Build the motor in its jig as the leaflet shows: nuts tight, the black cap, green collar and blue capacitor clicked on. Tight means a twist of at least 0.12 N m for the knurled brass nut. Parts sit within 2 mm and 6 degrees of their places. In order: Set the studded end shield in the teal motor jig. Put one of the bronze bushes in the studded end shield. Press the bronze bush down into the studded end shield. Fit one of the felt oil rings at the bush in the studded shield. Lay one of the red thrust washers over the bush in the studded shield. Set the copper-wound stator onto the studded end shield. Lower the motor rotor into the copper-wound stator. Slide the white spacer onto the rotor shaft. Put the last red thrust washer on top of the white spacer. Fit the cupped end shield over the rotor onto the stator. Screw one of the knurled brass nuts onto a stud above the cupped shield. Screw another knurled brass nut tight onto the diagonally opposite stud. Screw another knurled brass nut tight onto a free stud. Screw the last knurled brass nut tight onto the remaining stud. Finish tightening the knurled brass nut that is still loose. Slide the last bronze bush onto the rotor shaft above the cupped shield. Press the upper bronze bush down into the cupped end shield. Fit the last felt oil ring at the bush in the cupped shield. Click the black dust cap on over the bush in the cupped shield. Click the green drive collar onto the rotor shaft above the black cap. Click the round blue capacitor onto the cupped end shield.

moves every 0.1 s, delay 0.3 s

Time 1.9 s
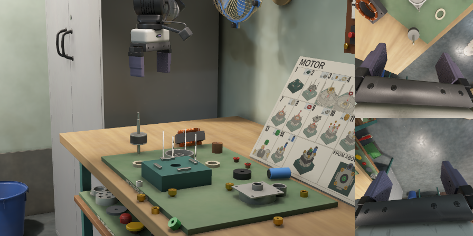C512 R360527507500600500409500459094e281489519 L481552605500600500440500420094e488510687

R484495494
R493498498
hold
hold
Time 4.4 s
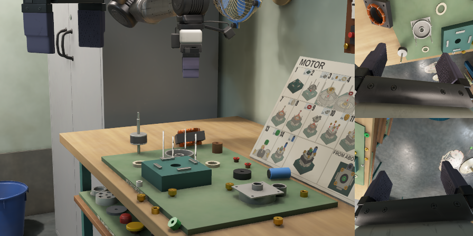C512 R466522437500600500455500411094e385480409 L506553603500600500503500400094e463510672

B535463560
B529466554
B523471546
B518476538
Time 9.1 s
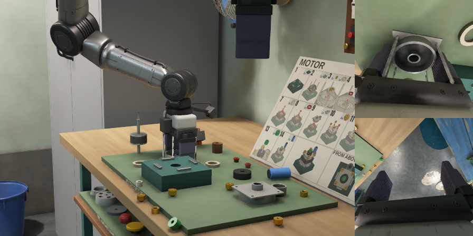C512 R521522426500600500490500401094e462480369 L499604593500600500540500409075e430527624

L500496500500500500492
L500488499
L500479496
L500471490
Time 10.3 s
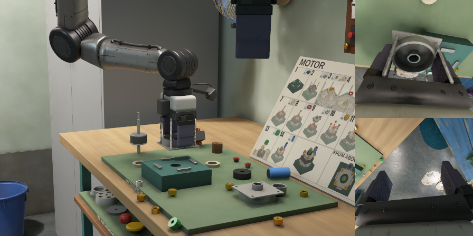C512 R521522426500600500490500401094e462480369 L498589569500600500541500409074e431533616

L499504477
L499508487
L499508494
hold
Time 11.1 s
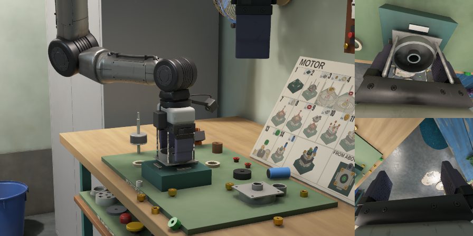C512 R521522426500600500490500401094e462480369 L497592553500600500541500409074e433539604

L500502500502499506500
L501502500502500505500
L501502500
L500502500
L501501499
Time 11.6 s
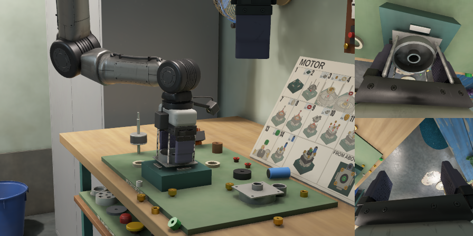C512 R521522426500600500490500401094e462480369 L497592553494600501542504409074e435539602

L502501499499500498500
L501502500498500496500
L499504500498500496500
L499504500499500497500
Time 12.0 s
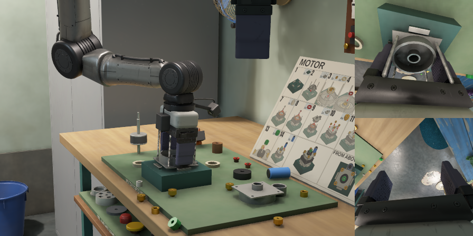C512 R521522426500600500490500401094e462480369 L498593553495600501542503409074e435540602

hold
L500500501500500499500
hold
hold
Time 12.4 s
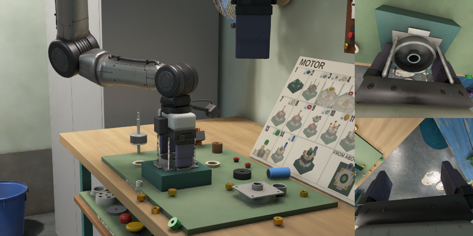C512 R521522426500600500490500401094e462480369 L497595553499600500542500409074e433539603

L500500500500500500510
hold
hold
hold
hold
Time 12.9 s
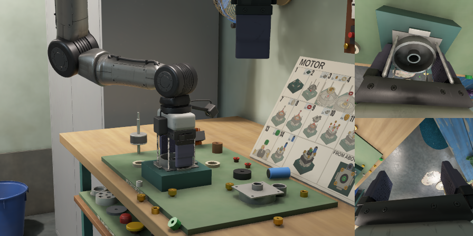C512 R521522426500600500490500401094e462480369 L497595553500600500542500409074e433539603

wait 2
L500497500
L500493500
L500489500
L500488500e502498505
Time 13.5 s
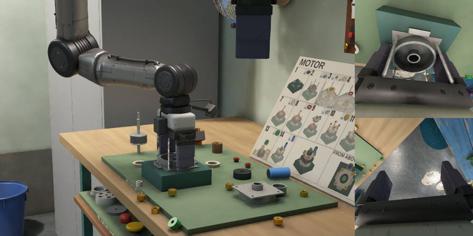C512 R521522426500600500490500401094e462480369 L497595553500600500542500409084e433539603

L500492500
hold
hold
L500488500500500500460
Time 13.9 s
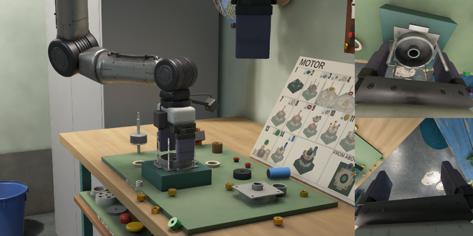C512 R521522426500600500490500401094e462480369 L497590553500600500542500409084e434538605

L501475500500500500460
L504462499500500500460
L509458497
L524467491500500500460
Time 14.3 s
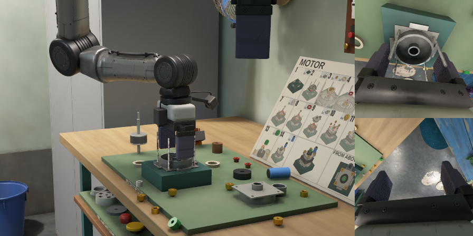C512 R521522426500600500490500401094e462480369 L497587553500600499542500409084e434538605

L538483485500500500461
L546500481
L547514481
L546521482
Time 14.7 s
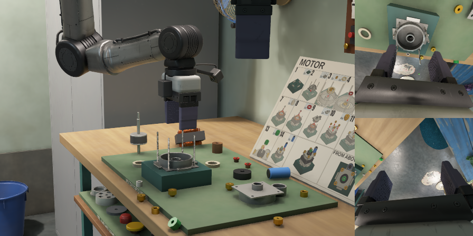C512 R521522426500600500490500401094e462480369 L502573552500600499542499409058e440539603

L547522482
L547523482
L547523482
L546523482
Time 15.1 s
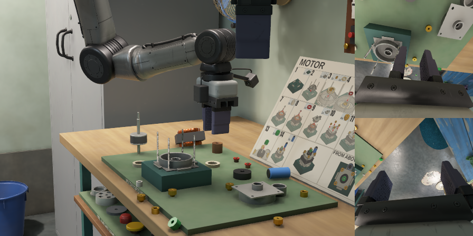C512 R521522426500600500490500401094e462480369 L521577544500600500542500409028e456541592

L547522482
L545521483
L542520484
L536519486
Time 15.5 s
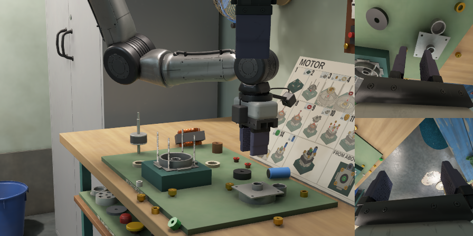C512 R521522426500600500490500401094e462480369 L544588536499600500542500409028e477538577

L530516488
L519516493
L510515497
L503510500501500500500
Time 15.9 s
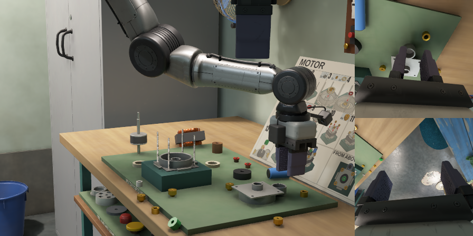C512 R521522426500600500490500401094e462480369 L559595530500600499542500409028e488533568

hold
hold
hold
hold
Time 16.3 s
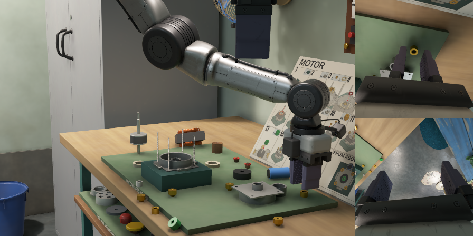C512 R521522426500600500490500401094e462480369 L564600528500600500542500409028e495528562

hold
L499505500
L499509500
L499509500
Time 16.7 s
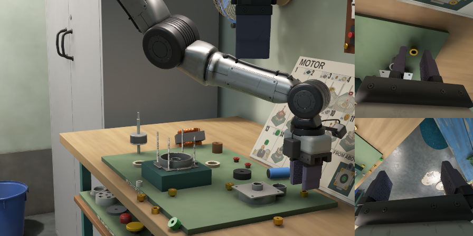C512 R521522426500600500490500401094e462480369 L564600528500600500542500409028e495528561

L501507500
hold
L500501500
hold
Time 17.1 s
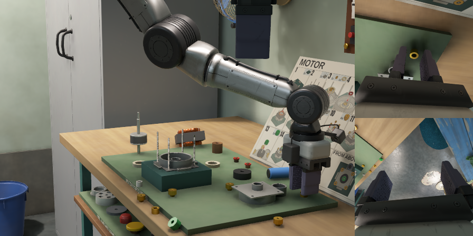C512 R521522426500600500490500401094e462480369 L564604528500600500542500409028e495528560

hold
L500500500500500500484
hold
hold
hold
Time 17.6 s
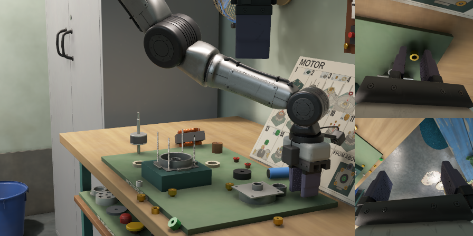C512 R521522426500600500490500401094e462480369 L564604528500600500542500409028e495528560

hold
hold
L500499500
L499492500
L496484502500500500497
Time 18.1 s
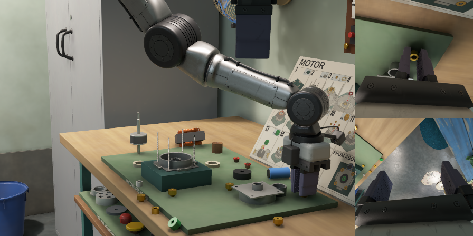C512 R521522426500600500490500401094e462480369 L564604528500600500542500409015e495528560

L486479506e483513523
L475477510
L464476514
L457477516
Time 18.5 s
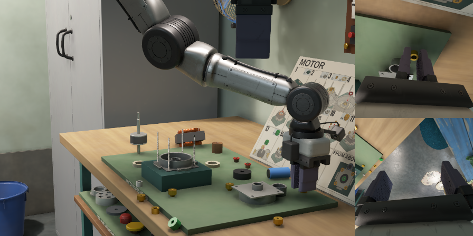C512 R521522426500600500490500401094e462480369 L563600528500600500542500409015e492531565

L454479518
L454479518
L455478518
L454478517
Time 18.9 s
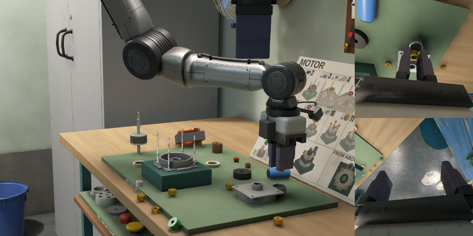C512 R521522426500600500490500401094e462480369 L550591533500600500542500409015e480537575

L454479517
L454479517
L455479518e466498528
L455480518
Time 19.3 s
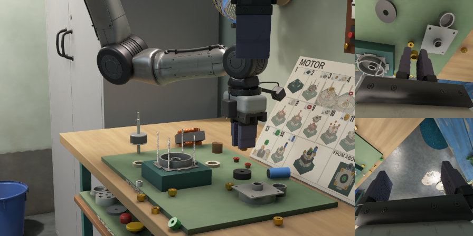C512 R521522426500600500490500401094e462480369 L529580541500600500542500409015e460541590

L453489518
L455501517
L466519513
L481533507
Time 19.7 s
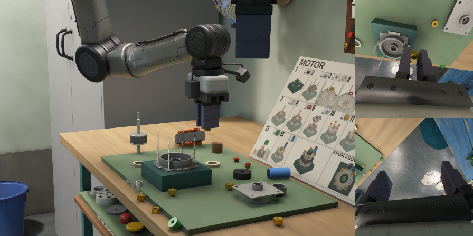C512 R521522426500600500490500401094e462480369 L510571549500600500542500409015e445540601

L492536503
L497531500
L500523500
L500516500
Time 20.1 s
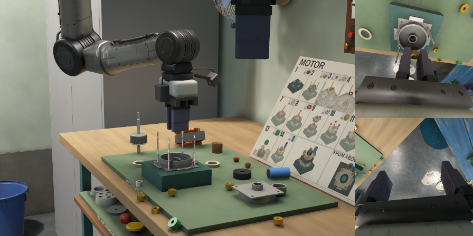C512 R521522426500600500490500401094e462480369 L497581553500600500542500409015e434538605

L500508500
hold
hold
hold
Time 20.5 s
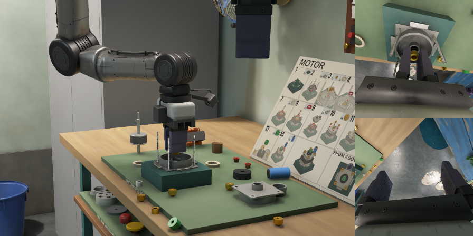C512 R521522426500600500490500401094e462480369 L497589553500600500542500409015e433538604

L500500500
L500501500
L500503500
L500505499
L500505499
L500504500
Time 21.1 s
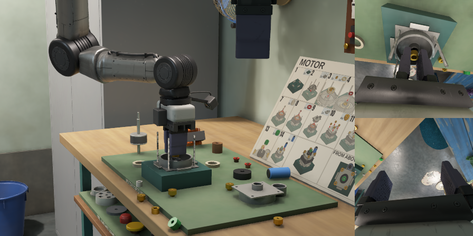C512 R521522426500600500490500401094e462480369 L497590553500600500542500409015e433538604

hold
hold
L500501500500500500510
L500501500500500500506
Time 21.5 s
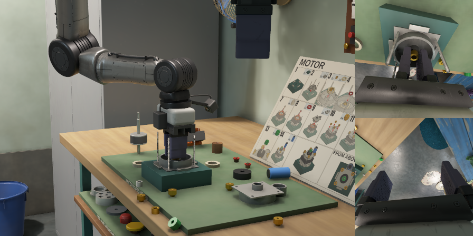C512 R521522426500600500490500401094e462480369 L497592553500600500542500409015e433539604

hold
hold
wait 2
L500499500
L500496500
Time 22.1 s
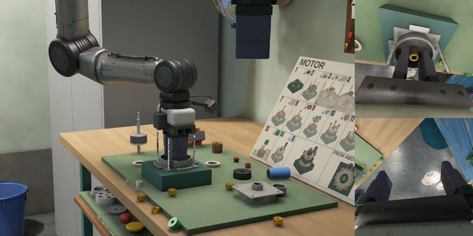C512 R521522426500600500490500401094e462480369 L497592553500600500542500409021e433539604

L500493501
L500494501
L500498500
hold
hold
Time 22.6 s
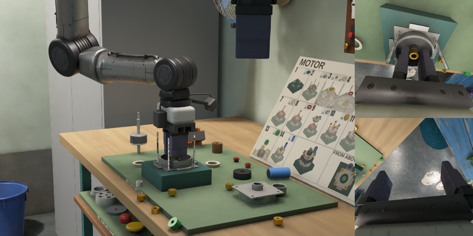C512 R521522426500600500490500401094e462480369 L497590553500600500542500409021e433538604

L500500500500500500489
hold
hold
hold
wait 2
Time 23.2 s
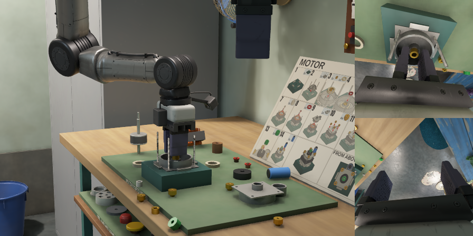C512 R521522426500600500490500401094e462480369 L497590553500600500542500409021e433538604

hold
L501503500
L501506500
L500507500
L499508500
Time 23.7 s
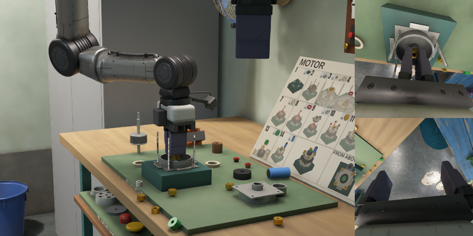C512 R521522426500600500490500401094e462480369 L497591553500600500542500409010e433539604

L499510500
L499511500
L499512500
L499511500
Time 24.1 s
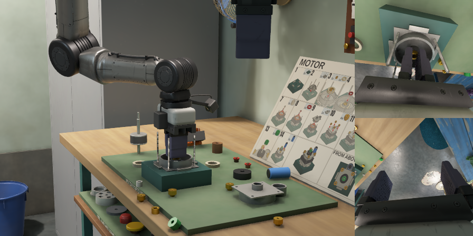C512 R521522426500600500490500401094e462480369 L497593553500600500542500409010e433539604

L499511500
hold
hold
L499494500500500500538
L499475500e502498508
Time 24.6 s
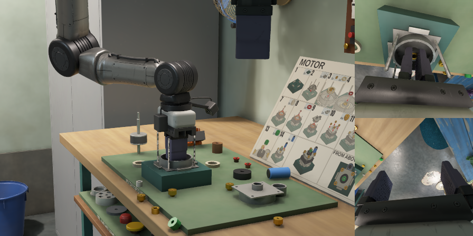C512 R521522426500600500490500401094e462480369 L497593553500600500542500409010e433539603

L499457501
L497451506
L488459515
L477471526
L470491535
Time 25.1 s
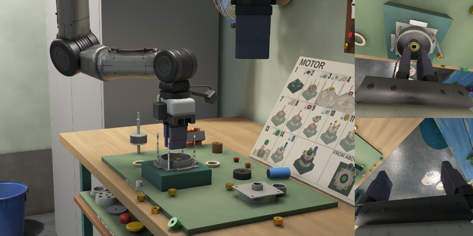C512 R521522426500600500490500401094e462480369 L497584553500600500542500409020e434538606

L467509538
L467523537
L470530534
L476536528
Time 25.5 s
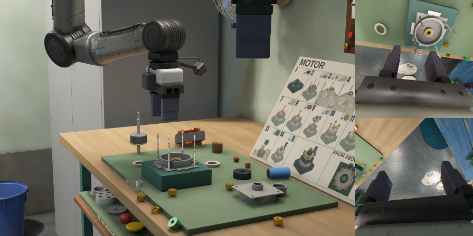C512 R521522426500600500490500401094e462480369 L489572563500600500542500409048e427532616

L482540521
L489540513
L494535507
L498527502
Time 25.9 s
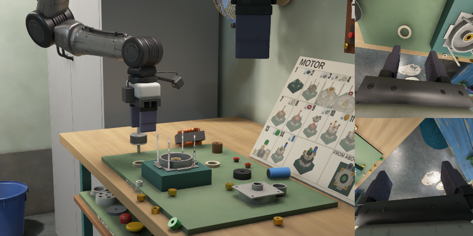C512 R521522426500600500490500401094e462480369 L476586578500600500542500409048e412520626

L500520500
L500510500
L500503500
hold
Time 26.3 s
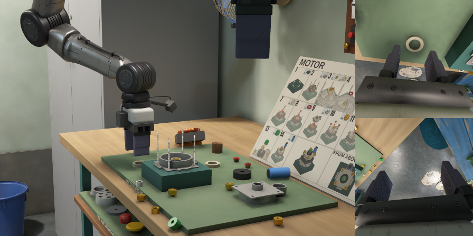C512 R521522426500600500490500401094e462480369 L473599581500600500542500409048e411522624

hold
L500504500
L500507500
L500508500
L500507500
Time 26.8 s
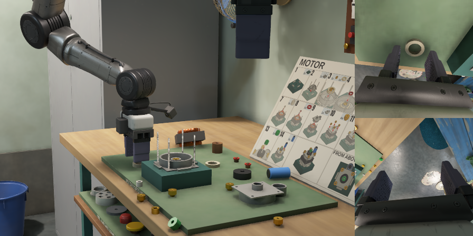C512 R521522426500600500490500401094e462480369 L473601581500600500542500409048e411523623

L500504500
hold
hold
hold
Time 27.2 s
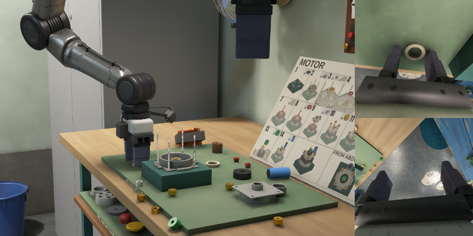C512 R521522426500600500490500401094e462480369 L473604581500600500542500409048e412524622

L501501500
hold
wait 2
L499500500500500500484
hold
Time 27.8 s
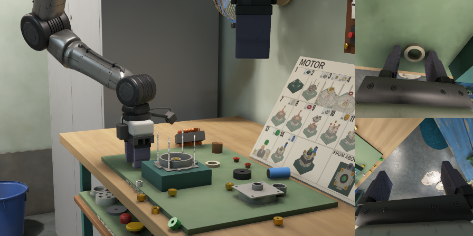C512 R521522426500600500490500401094e462480369 L474605581500600500542500409048e412524622

L500500500
hold
hold
hold
L500499500
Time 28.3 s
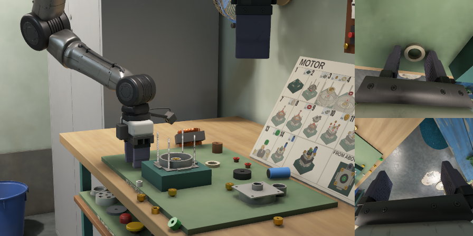C512 R521522426500600500490500401094e462480369 L473605581500600500542500409042e412524622

L500491500
L500481499e500493509
L503468497
L506460493
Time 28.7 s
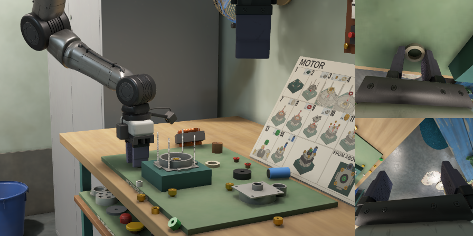C512 R521522426500600500490500401094e462480369 L473604581500600500542500409033e412524622

L512455485
L518456477
L525461469
L528468463
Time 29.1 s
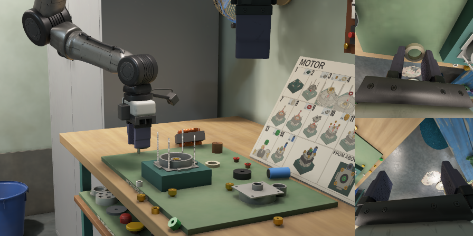C512 R521522426500600500490500401094e462480369 L476588578500600500542500409033e413521625

L531476460
L532486460
L527508467
L518528476
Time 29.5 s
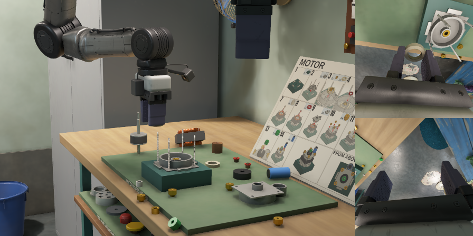C512 R521522426500600500490500401094e462480369 L486575566500600500542500409033e421528619

L508537488
L503535496
L500527500
L499519500
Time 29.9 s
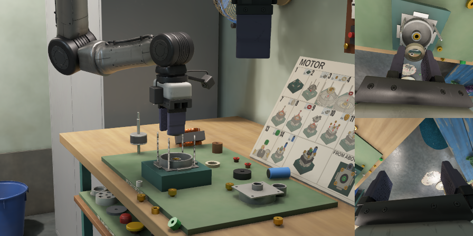C512 R521522426500600500490500401094e462480369 L495580553500600500542500409033e433538606

L500510500
hold
hold
hold
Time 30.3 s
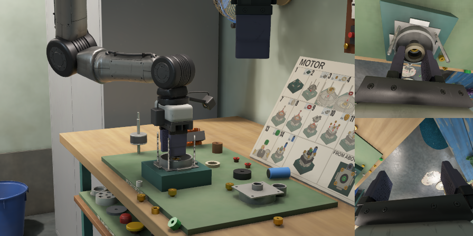C512 R521522426500600500490500401094e462480369 L496591553500600500542500409033e432539603

L500501501497500506500e508500502
L501502501495500511500
L503502501496500509500
L501502499
L498502499
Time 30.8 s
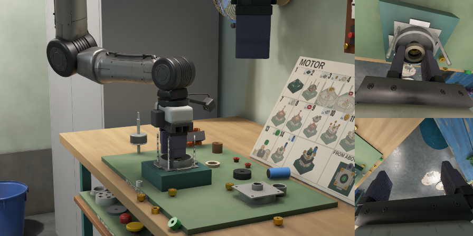C512 R521522426500600500490500401094e462480369 L496591553497600498542500409033e433539604

L498501499
L499501500
hold
L499501500
